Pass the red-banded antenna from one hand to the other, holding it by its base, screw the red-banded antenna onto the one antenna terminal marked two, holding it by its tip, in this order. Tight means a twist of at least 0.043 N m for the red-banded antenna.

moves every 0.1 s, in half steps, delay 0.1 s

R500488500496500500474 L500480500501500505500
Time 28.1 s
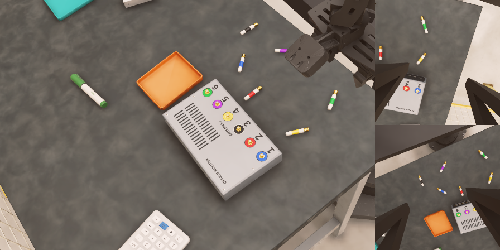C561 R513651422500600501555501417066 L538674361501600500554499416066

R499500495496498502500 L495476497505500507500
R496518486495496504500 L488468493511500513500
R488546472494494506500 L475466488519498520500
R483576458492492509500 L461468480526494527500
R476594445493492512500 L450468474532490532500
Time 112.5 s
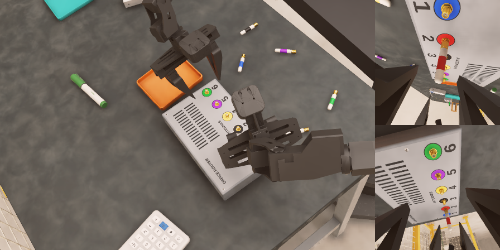C561 R475705380532586461575502566066 L493707355476570567406500466046

hold
L496462495500500507500
L499442486501500510500
L505420471
L511390453
L512366442502498513500
L513362441
L512374451501498514500
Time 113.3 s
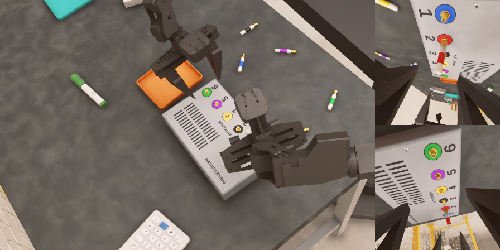C561 R475705380532586461575502566066 L496699348476570567406500466046

L512392467
L508410482
L507428492
hold
hold
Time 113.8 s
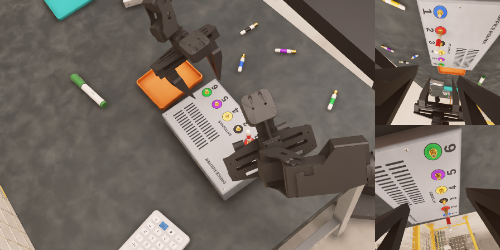C561 R475705380532586461575502566066 L497690342474569567406498466046

hold
hold
hold
hold
hold
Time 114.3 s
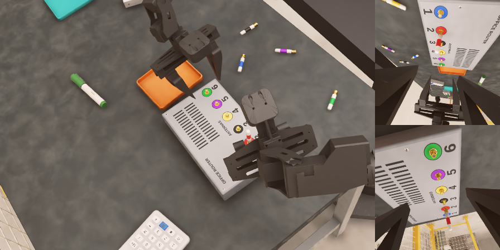C561 R475705380532586461575502566066 L497690342474569567406498466046

hold
hold
hold
hold
hold
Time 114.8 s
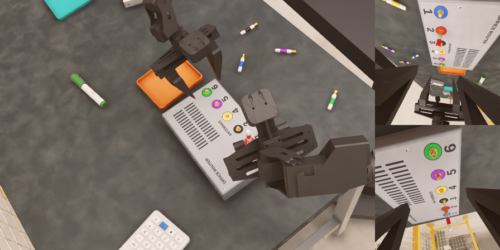C561 R475705380532586461575502566066 L497690342474569567406498466046

done
